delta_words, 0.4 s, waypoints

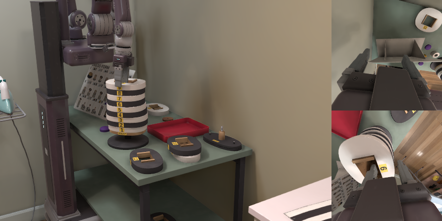R -192 354 1624, -10 99 3, -30 0 -95, 60. L -311 285 2333, -1 100 0, 51 1 -86, 94. Base. Camera 1366, 0 28 96, 100 1 0

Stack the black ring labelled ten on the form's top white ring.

R right 65 up 31 near 31 cw 18 open 3 L left 1 tipright 1 B500500500
